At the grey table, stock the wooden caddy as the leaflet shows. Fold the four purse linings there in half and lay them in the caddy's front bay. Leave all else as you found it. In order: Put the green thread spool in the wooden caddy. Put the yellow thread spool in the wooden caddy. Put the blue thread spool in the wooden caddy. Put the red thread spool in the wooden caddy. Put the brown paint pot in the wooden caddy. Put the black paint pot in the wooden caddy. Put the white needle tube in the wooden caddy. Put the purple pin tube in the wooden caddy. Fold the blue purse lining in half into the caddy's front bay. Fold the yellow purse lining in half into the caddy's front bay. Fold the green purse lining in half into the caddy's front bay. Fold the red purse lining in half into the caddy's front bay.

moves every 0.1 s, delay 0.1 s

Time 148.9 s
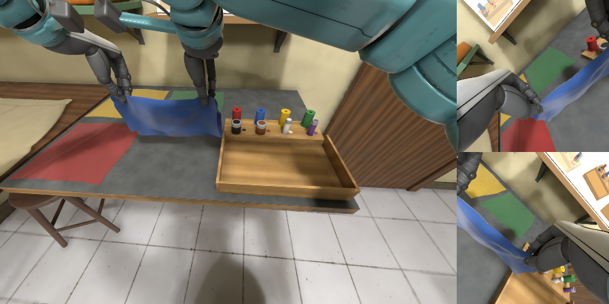C546 R489538327500600500507500600000t515540624i521553625m504553623e557506285 L442538330500600500493500400000t516461625i521446625m504447624e383515268 E504546

B473474500
R499501501 B484484500
hold
hold
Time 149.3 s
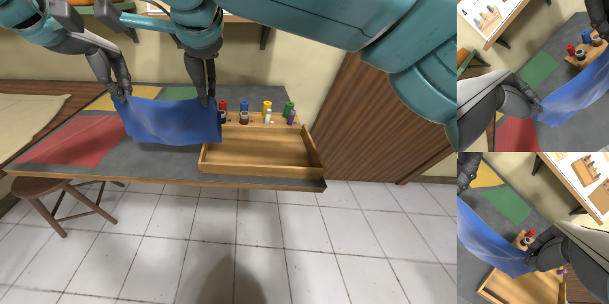C545 R488537327500600501507499600000t515540624i521553625m504553623e556507286 L442537330500600501493501400000t516461625i521446625m504447624e382515269 E504546

hold
hold
hold
hold
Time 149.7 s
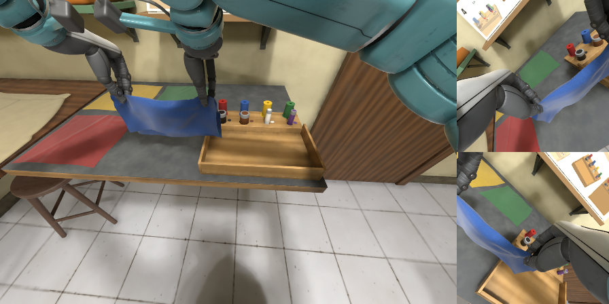C546 R489538327500600500507500600000t515540624i521553625m504553623e556507285 L442537330500600500493500400000t516461625i521446625m504447624e382515268 E504546

hold
hold
hold
hold
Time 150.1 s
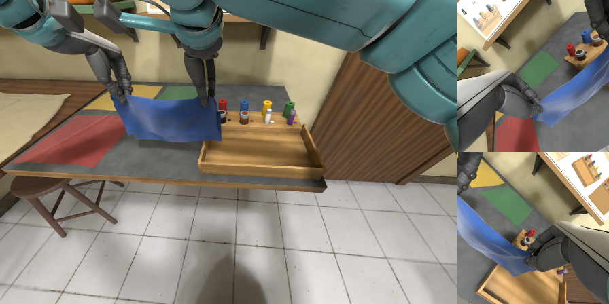C546 R489538327500600500507500600000t515540624i521553625m504553623e556507285 L442537330500600500493500400000t516461625i521446625m504447624e382515268 E504546

hold
hold
R508499502 L508499502
R516499504 L517499504
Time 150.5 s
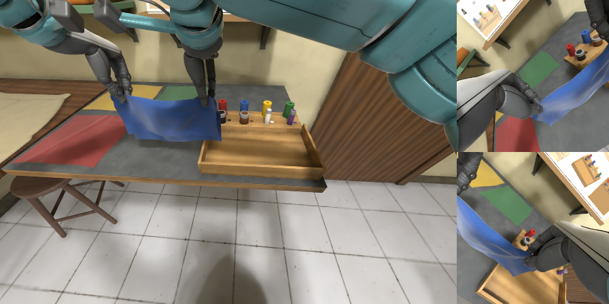C546 R489538327500600500507500600000t515540624i521553625m504553623e556507285 L442537330500600500493500400000t516461625i521446625m504447624e382515268 E504546

R525499506 L525499506
R528499507 L527499507
R529499508 L529499508
R529499508 L530500508
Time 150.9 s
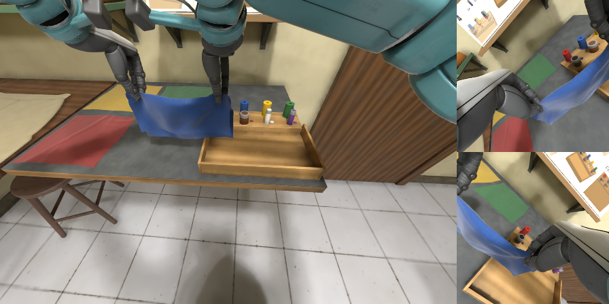C546 R497537329500600500507500600000t515540624i521553625m504553623e565507285 L451537333500600500493500400000t516461625i521446625m504447624e388512274 E504546

R530500509 L530500509
R530500509 L529500509e523491514
R529500509e524501495 L529500509
R529499509 L529499509
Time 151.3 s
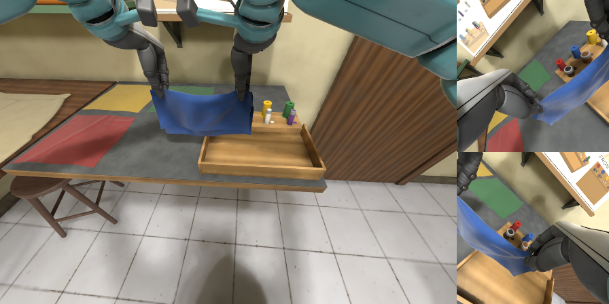C546 R510537333500600500507500600000t515540624i521553625m504553623e575509285 L464537336500600500493500400000t516461625i521446625m504447624e398509281 E504546

R529499509 L529499509
R529501510 L528500510
R530501511 L529501511
R531500511 L531501511
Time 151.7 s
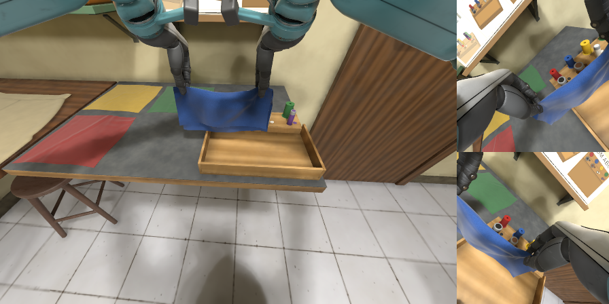C546 R522537337500600500507500600000t515540624i521553625m504553623e584511282 L476537340500600500493500400000t516461625i521446625m504447624e409507287 E504546

R532501512 L533501511
R533502513 L533502512
R532502512 L531503512
R529503512e515502493 L528503512
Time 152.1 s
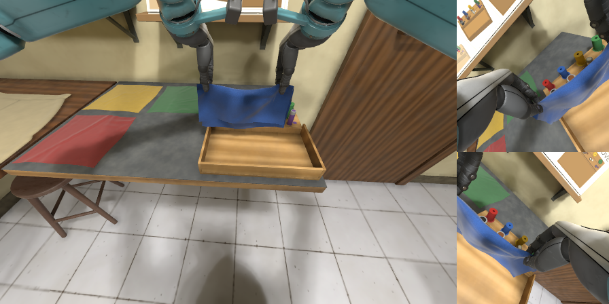C546 R535538342500600500507500600000t515540624i521553625m504553623e593514280 L489538345500600500493500400000t516461625i521446625m504447624e422506292 E504546

R523504511 L523504511e525498504
R517505510 L517506510
R512509509 L512509509
R509513508 L508513508
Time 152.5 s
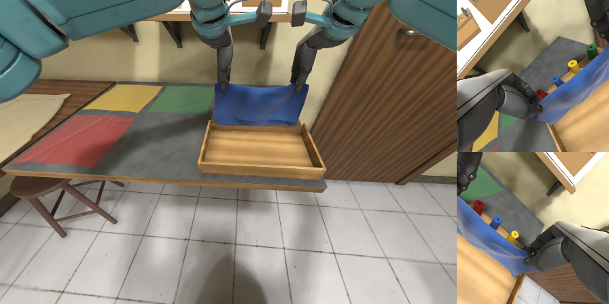C546 R545539346500600500507500600000t515540624i521553625m504553623e598515278 L499539349500600500493500400000t516461625i521446625m504447624e432506293 E504546

R506515507 L505514506
R503513504 L503512505
R500507502 L501507503
hold
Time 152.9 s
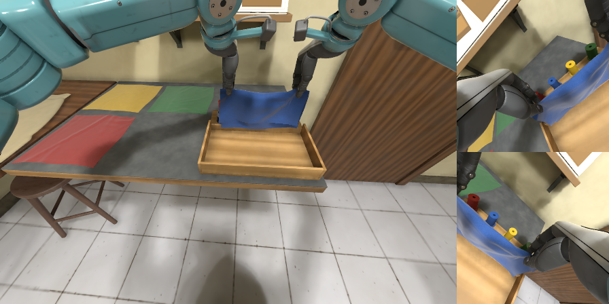C546 R548544349500600500507500600000t515540624i521553625m504553623e599518278 L502544352500600500493500400000t516461625i521446625m504447624e435509295 E504546

hold
hold
hold
hold
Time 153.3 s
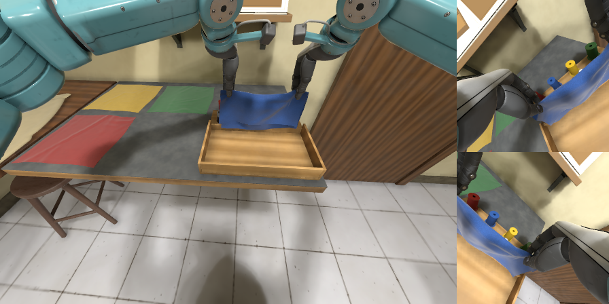C546 R548545349500600500507500600000t515540624i521553625m504553623e599519278 L502545353500600500493500400000t516461625i521446625m504447624e435509295 E504546

hold
hold
hold
hold
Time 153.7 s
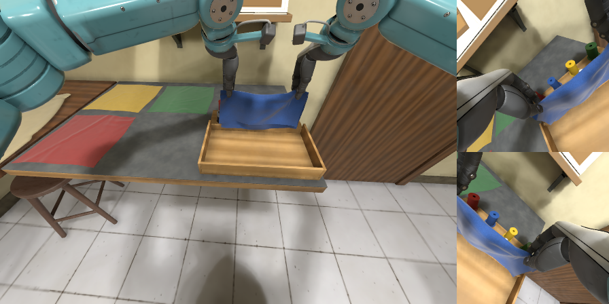C546 R548545349500600500507500600000t515540624i521553625m504553623e599519278 L502545352500600500493500400000t516461625i521446625m504447624e435509295 E504546

hold
R501503501 L500503500499500500500
R501506502 L500506501
R501509502500500499500 L500509502
R500510501 L499511501
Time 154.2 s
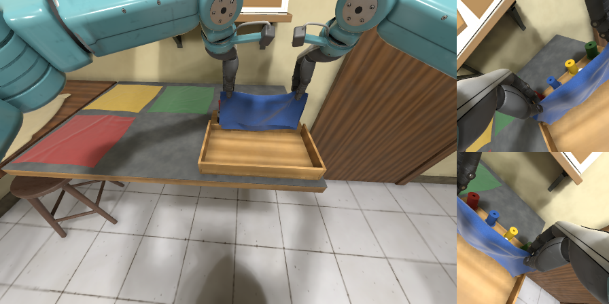C546 R548546349500600500507500600000t515540624i521553625m504553623e599519278 L502546353500600500493500400000t516461625i521446625m504447624e435510295 E504546

R500511499 L499512498
R500512496501500500500 L500512495501500500500
R500513493502500500500 L500512493502501500500
R500512490503501500500 L499512490503500500500
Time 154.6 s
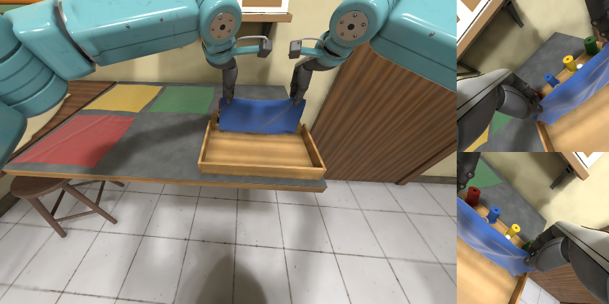C546 R548551349501600501507499600000t515540624i521553625m504553623e600522278 L501551352500600500493500400000t516461625i521446625m504447624e434512296 E504546

R499511489503500500500 L499511489504500500500
R499511489503500500500 L499510489503500500500
R499511489503500500500 L499510489503500500500e493500499
R500510489504500500500 L499510489504500500500e492501499
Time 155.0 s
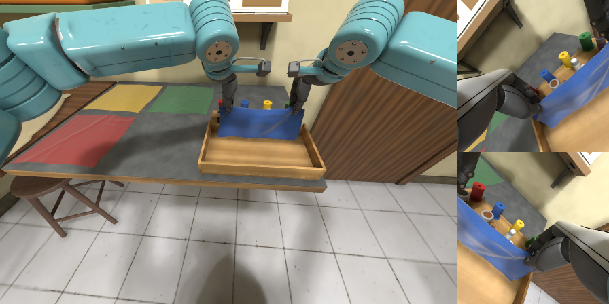C546 R548556345501600505507495600000t515540624i521553625m504553623e604525275 L501556348500600505493505400000t516461625i521446625m504447624e430514296 E504546

R500510488504500499500e509502493 L500510488504500499500e493501499
R499510488504500499500 L499510488504500499500
R498509488504500500500 L499509488504500500500
R499510488503500500500 L499510488503500500500
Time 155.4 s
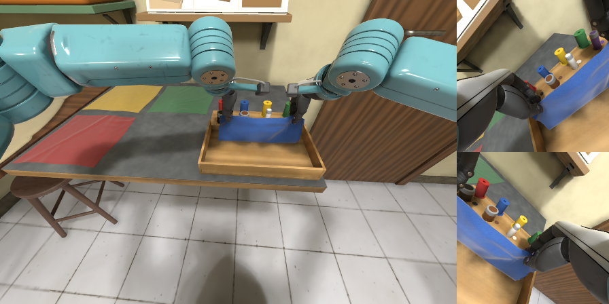C546 R548560340502599511507489599000t515540624i521553625m504553623e608526273 L501560343501599511493511401000t516461625i521446625m504447624e427515295 E504546

R500510489503500500500 L500511489503500500500
R499510489503500500500 L499510489503500500500
R499510488504500500500 L499509488504500500500
R499510488504500500500 L499510488504500500500
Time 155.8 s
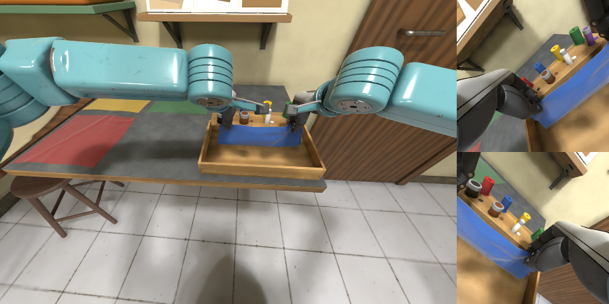C546 R548564336502599516507484598000t515540624i521553625m504553623e611529271 L501564339501599515493515401000t516461625i521446625m504447624e425516296 E504546

R500510489503500500500 L499511489503500500500
R500511489503500499500 L499511489503500500500
R499511489503500499500 L499510489503500500500
R499511489503500500500 L500510489503500500500e501502501
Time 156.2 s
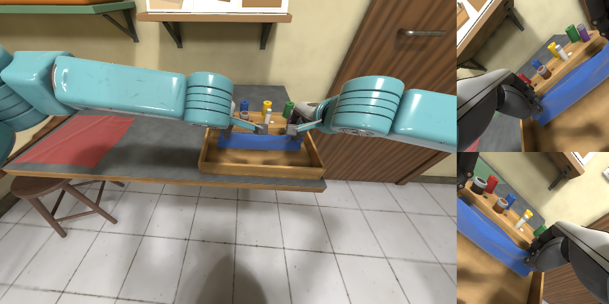C546 R547568331502598522507478597000t515540624i521553625m504553623e613532269 L500568334501598521493521403000t516461625i521446625m504447624e424518296 E504546

R500511489503500500500 L500511489503500500500e502502501
R500511489503500500500 L500511489503500500500e502502501
R499511489503500500500 L499511490504500500500
R499510490503500499500 L499511490503500500500
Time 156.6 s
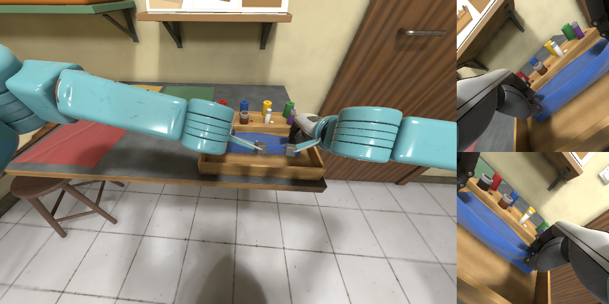C546 R547573327502596526507474596000t515540624i521553625m504553623e615535267 L500573330502597526493526404000t516461625i521446625m504447624e425519296 E504546

R499509492503500499500 L499509491502500499500
R499507494502500500500 L499506494502500499500
R500504496 L500503497
hold
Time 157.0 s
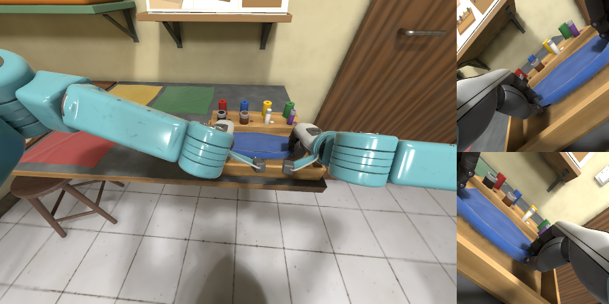C546 R547576323503595530507470595000t515540624i521553625m504553623e615538267 L499576326503595530493530405000t516461625i521446625m504447624e425521297 E504546

R500500500500500500500
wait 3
R500499499 L499499499
R500498497 L499498497
R500497495e502495499 L499497495
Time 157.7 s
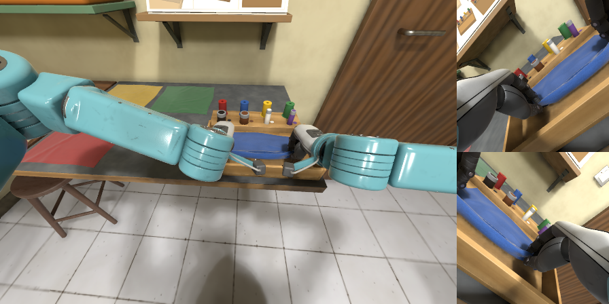C546 R547577323503595530507469595000t515540624i521553625m504553623e615538267 L500577326502595530493530405000t516461625i521446625m504447624e426522297 E504546

R500496494 L500496495501500501500
R500496494 L499496495
R500496494 L500496494
R499496495 L499497495
